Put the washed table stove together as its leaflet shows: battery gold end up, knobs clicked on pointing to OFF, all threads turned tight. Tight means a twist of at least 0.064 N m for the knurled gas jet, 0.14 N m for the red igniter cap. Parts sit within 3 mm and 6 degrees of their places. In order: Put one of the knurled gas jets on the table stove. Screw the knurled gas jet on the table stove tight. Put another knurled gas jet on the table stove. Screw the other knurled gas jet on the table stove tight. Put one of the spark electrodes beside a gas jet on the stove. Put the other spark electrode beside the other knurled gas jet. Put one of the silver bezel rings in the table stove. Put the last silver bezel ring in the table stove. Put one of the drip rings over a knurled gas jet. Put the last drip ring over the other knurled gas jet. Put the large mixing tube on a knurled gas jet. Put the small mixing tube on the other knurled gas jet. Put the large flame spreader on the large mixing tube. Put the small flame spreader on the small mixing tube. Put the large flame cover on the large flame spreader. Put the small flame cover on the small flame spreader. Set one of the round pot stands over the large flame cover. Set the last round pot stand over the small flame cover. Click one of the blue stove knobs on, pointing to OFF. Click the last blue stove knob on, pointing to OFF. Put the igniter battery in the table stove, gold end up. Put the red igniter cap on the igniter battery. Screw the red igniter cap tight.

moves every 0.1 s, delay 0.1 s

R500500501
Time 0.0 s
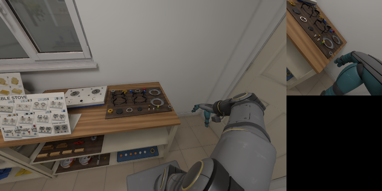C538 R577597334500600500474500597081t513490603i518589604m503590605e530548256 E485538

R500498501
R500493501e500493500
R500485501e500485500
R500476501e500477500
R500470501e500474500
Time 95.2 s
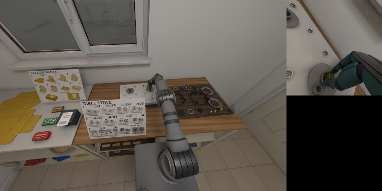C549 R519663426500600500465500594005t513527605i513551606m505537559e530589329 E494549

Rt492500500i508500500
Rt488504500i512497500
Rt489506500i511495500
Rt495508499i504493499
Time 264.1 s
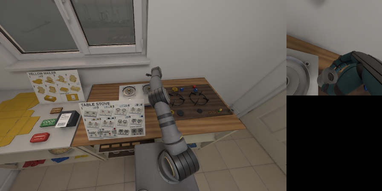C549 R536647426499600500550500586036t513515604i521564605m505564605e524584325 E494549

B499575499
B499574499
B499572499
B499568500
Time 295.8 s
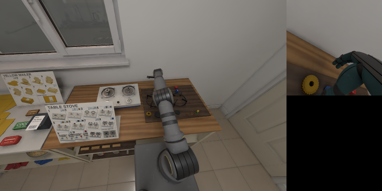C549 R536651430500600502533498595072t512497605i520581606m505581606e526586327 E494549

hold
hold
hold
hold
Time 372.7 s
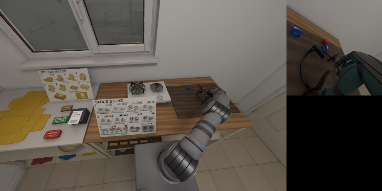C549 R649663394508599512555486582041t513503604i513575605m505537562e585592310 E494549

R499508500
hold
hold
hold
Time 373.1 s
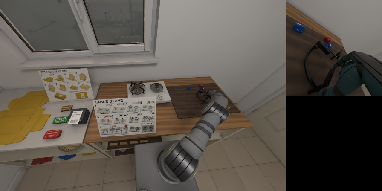C549 R649667394508599512556486582041t513503604i513575605m505537562e585595311 E494549

Rt500503500i500497500
Rt500505500i500495500
hold
Rt500505500i500495500
Ri500495500
Rt500504500i500495500
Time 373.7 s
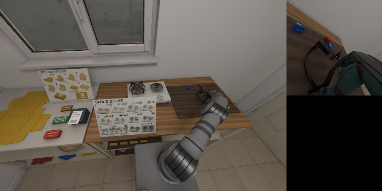C549 R649667394508599512556486582034t513507604i513570605m505537562e585595311 E494549

Rt500499500i500495500
Rt500504500
Rt501513499i501488498m500500498
Rt501521497i502482496m500500497
Rt501521497i502481496
Rt502523496i502479495m500500497
Rt501514496i501486496m500500497
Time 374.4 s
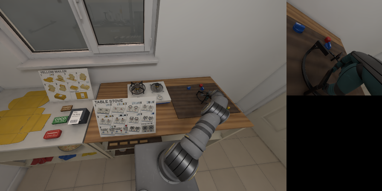C549 R649667394508599512555486582012t513522603i514555603m505537560e585595311 E494549

Rt501510497i501489497
Rt500507498m500500497
Rt500506499i500494499
Rt500507498i500493498m500500498
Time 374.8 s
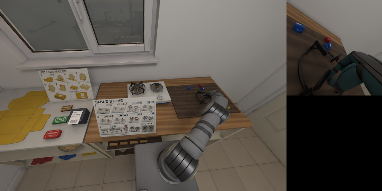C549 R649667394508599512556486582000t514534600i515543601m505537557e585595311 E494549

Rt499493504i498509504m500500507
Rt499496504i499506504
Rt499497503
Rt500503501i500499501
Rt500505500i500496500
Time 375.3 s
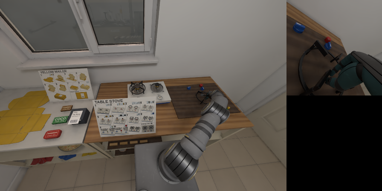C549 R649667394508599512556486582000t513530604i513549605m505537562e585595311 E494549

Rt500505500i500495500
Rt500496500i500502500
Rt500489500i499510500
Rt500483500i499516500
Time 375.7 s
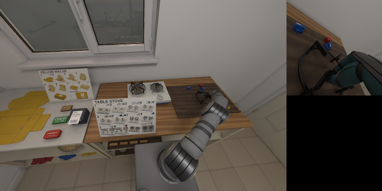C549 R649667394508599512556486582000t513534605i514546606m505537563e585595311 E494549

Rt500481500i499519500
Rt500481500i500519500
Rt500484500i500516500
hold
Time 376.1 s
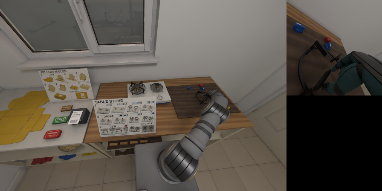C549 R649667394508599512556486582025t513514605i513566606m505537563e585595311 E494549

hold
hold
hold
hold
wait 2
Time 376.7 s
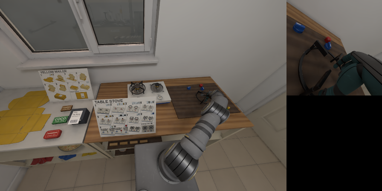C549 R649667394508599512556486582041t513503605i513576606m505537563e585595311 E494549

R499499499500501500500
hold
R498499498500502500500
R498500498500503500500
R497500498500504500500
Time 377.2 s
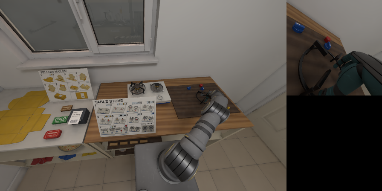C549 R648667394508599512557486581041t513503605i513576606m505537563e585594311 E494549

R497499498500504500500
R497500497500504500500
R497500497500504500500
R497500497500504500500
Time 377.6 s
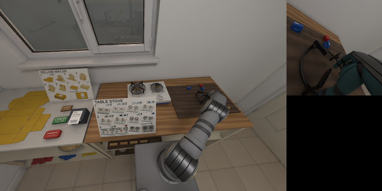C549 R647667393508599511561486578041t513503605i513576606m505537563e583591312 E494549

R497499498500504500500
R497499497499504500500
R497499498499504500500
R495499500500503500500
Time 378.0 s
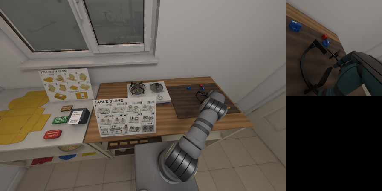C549 R647667392509599511564486575041t513503605i513576606m505537563e581589313 E494549

R495499502500502500500
R493500504
R494500504
hold
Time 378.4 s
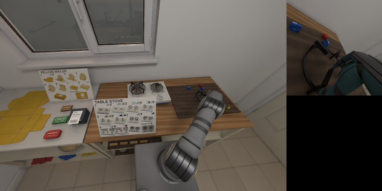C549 R645667392509599511566486574041t513503605i513576606m505537563e579588314 E494549

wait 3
Rt500504500i500497500
hold
Ri500497500
Rt500503500i500496500
Rt500503500
Rt500498500i500496500
Ri500496500
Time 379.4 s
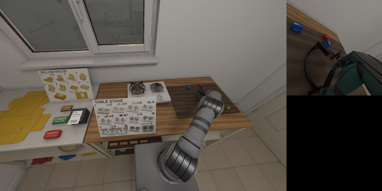C549 R644667393509599510566486574034t513507605i513570606m505537563e578588315 E494549

Ri500496500
Ri500495500
Ri500495500
Rt500501500i500499500
R499500500t500506500i500494499m500500499
Rt500514499i501487497m500500497
Rt501521498i502480495
Rm500500497
Rt502522497i503479495m500500497
hold
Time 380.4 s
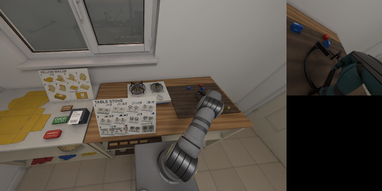C549 R644667393509599510566486574030t513507605i513564605m505537559e578588315 E494549

Rt501522497m500500497
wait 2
R500487501m500500498
R500473500
R500453500
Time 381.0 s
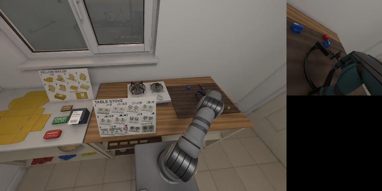C549 R644667393509599510566487574030t513508605i513564605m505537556e578588315 E494549

R498439500t502521497m500501498
R492430502
R482431504500499500500
R467439508500498500500
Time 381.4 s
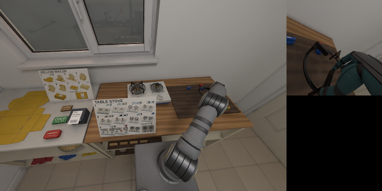C549 R643647393509599510566487574031t513508605i514564605m505538553e575579312 E494549

R454452510
R442468513501498499500
R435482514
R431492515500498500500
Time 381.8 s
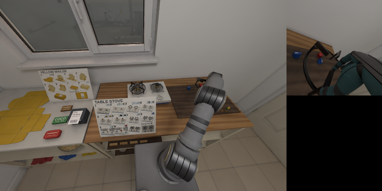C549 R627631397509599511564486575031t513508605i514564605m505538553e565567310 E494549

R431496516
R431498516
R431499516500499499500
R430499515
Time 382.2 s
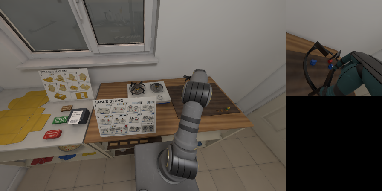C549 R604630402508599510563487576031t513508605i514564605m505538553e550562311 E494549

R430499515501498499500
R431498515
R431498516
R431499516500499500500
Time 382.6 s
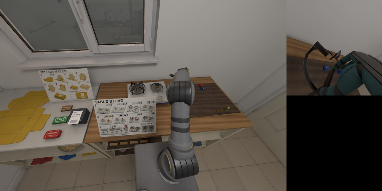C549 R580630407509599511562486577031t513508605i514564605m505538553e536561311 E494549

R431499516
R431499515500499500500t503521497
R431499515500499500500
R431498515501498500500
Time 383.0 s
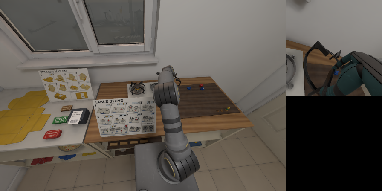C549 R557630412508599511561486578031t513508605i514564605m505538553e524564312 E494549

R433500515
R439510514501498499500
R450524511
R468541507
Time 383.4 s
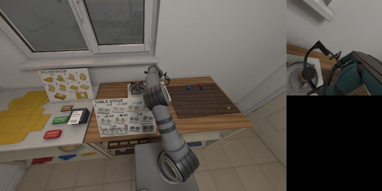C549 R537631417508599511560486579031t514508605i514564605m505538553e515569313 E494549

R485551503
R497547501
R501535500
R501518500
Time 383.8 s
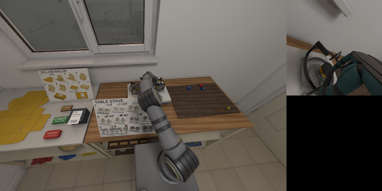C549 R529648419509599511559486579031t515508605i514564605m505538553e510578317 E494549

hold
hold
hold
hold
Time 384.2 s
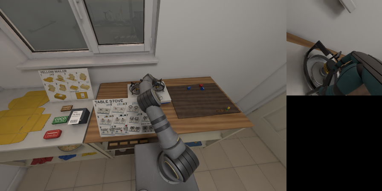C549 R529652419509599511559486579031t515508605i514564605m505538553e509580318 E494549

Rt500521497
R502498499
hold
hold
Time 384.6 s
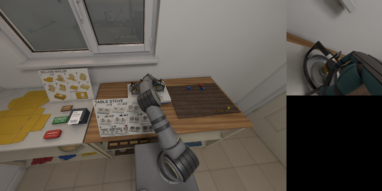C549 R529652419509599511559486579031t514508605i514564605m505538553e509580318 E494549

R501498500
hold
R501498500
hold
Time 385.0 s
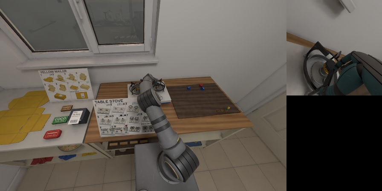C549 R529651419509599511559486579031t514508605i514564605m505538553e509580318 E494549

hold
R502500500502499499500
R502502500503499498500
R502504500503499498500
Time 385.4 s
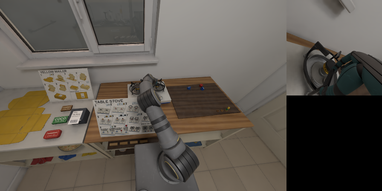C549 R529652419509599512559485580031t514508605i514564605m505538553e509580318 E494549

R501504501503500498500
R501504500
R501504500
R501503500
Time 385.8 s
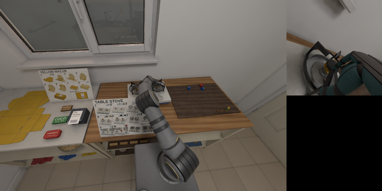C549 R529653419511598514558482579031t514508605i514564605m505538553e507582317 E494549

R501502500
hold
hold
R501499500
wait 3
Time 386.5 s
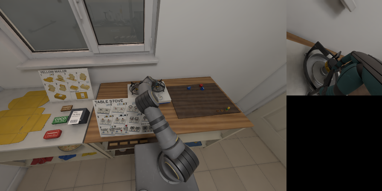C549 R529655419511598514558482579031t513507605i514564605m505538553e507582318 E494549

R501500500500500500500t501517499i501484497
Rt500506500i500495499
Rt500499500i500501500
Rt500499500
Rt500498500i500501500
Rt500498500i500502500
Rt500495500i500506500m500500501
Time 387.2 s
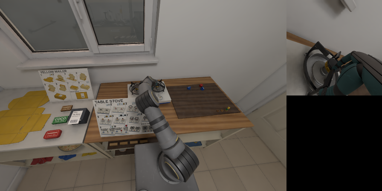C549 R530655419511598514558482579035t513505605i513566606m505538553e507582318 E494549

Rt500496500i500509500m500499504
Rt500499500i500509500m500498506
Rt500502500i500504500m500499506
Rt500503500i499500500m500500505
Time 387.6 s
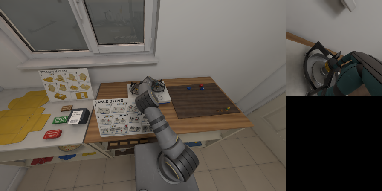C549 R530655419511598514558482579042t513502605i513575606m505536557e507582318 E494549

Rm500500504
hold
R500499500t499501500i500499500
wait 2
R501498500
R501492500
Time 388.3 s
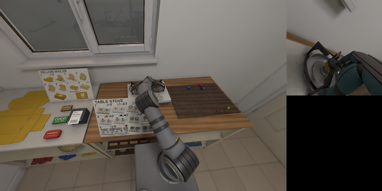C549 R529655419511598514558482579038t513505605i512574606m505536562e507582318 E494549

R501486500
R501482500
R501483500
R501489500
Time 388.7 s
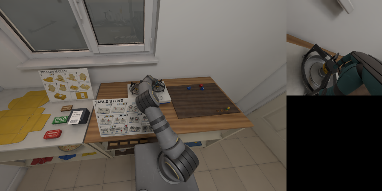C549 R529651419511598515558482579038t512505605i512574606m505536562e508581317 E494549

hold
hold
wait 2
Rt500499500i501502500m500500504
Rt500494500i503507500m499504519
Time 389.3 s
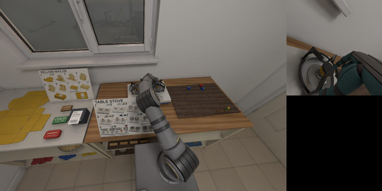C549 R530648419511598514558482579038t512505605i512574606m505536562e508579316 E494549

Rt500489500i505510500m499524537
Rt500486499i505510500m500544538
Ri505509499m501545524
Rm501534507
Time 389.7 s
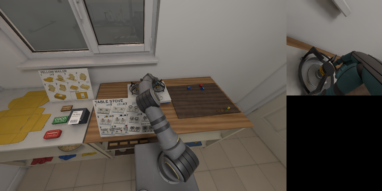C549 R530648419511598514558482579062t512495605i517584606m504555598e508579317 E494549

Rm501517500
hold
Rt500503501i500499501m500500499
R501498500499497501500t500511501i500493500m500492499
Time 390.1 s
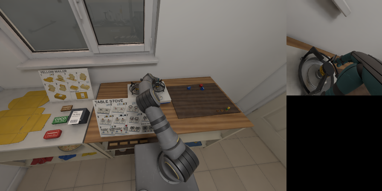C549 R530648419511598514558482579081t512490603i520588605m505589606e508579316 E494549

R500496500499493501500t500516501i500488500m500488500
R499495502498488501500i500488500m500487500
R496496503497483500500t500510500i500488500m500487501
R493497505496479500500t500511500i500487500m500488500
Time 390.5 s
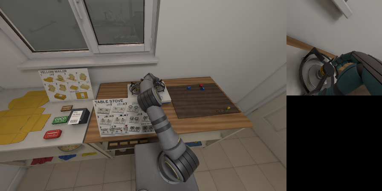C549 R529648419510599514555483582065t513502605i520578605m505580605e510577316 E494549

R492498507496477501500t500513500i500488500m500488500
R491499508497477501500t500508500m500491500
R490499508497477502500t501506499i500498499m500497499
R490499508497477501500t501500500i500498500m500498500
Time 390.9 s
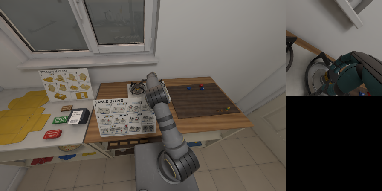C549 R526647421506599511531487594035t512516605i520563605m505564605e518573318 E494549

R490498508496477501500t500503500i500497500m500496500
R490499508496477501500t500505499i500497500m500496499
R490499508496477502500t499500500i501500500m500499500
R490499508496477502500t500502500i500499500m500499500
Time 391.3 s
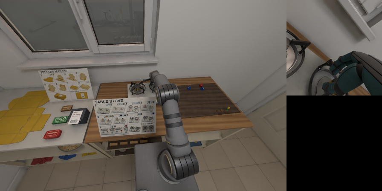C549 R522647424503600508505492600028t513519604i520560605m505560605e529573321 E494549

R491499508497478502500t500508498i500496499m500496499
R492499506497482501500t500499500i500501500m500501500
R495499504498487501500t500498500i500500501m500501500
R497499502499493501500t500496501i500501501m500501501
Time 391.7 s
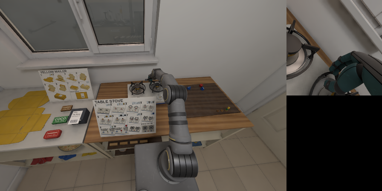C549 R519647426500600504479496598021t513524603i520558605m505557604e538578325 E494549

hold
hold
hold
hold
hold
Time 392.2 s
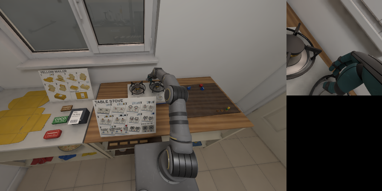C549 R518647427499600503473496596026t513520604i520559606m505558605e540580326 E494549

R500500500
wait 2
R500500500 B500499500
B500494500
B500485500
B501475500
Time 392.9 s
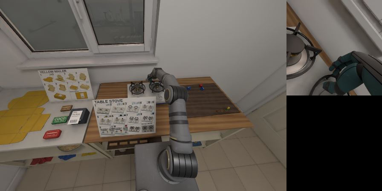C549 R518647427499600503473496596026t513520604i520559606m505558605e540580326 E494549

B501465500
R502500500 B502456500
R501500500500499500500 B502447500
B502440500
